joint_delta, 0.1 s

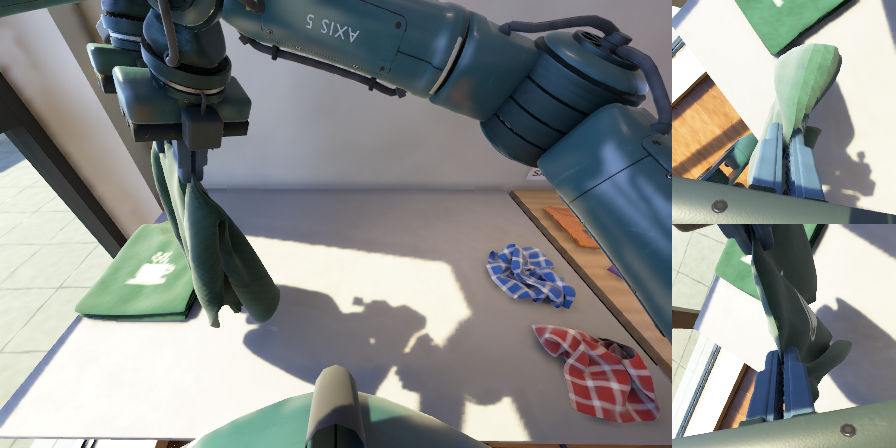R joints 107 -5 -76 78 -85 80 49, 413 191 1233, 18 41 -89, 64 -74 -20, 4. L joints 124 36 -108 75 113 -110 -103, 494 264 1235, -12 15 -98, 65 -74 -19, 5. Torso joints 468. Base. Head 0 41. Camera 114 0 1404, 75 0 -66, 0 -100 0

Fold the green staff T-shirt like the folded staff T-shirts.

R487496505513497474580498 L520471442489513486436495 B500500500 E500500
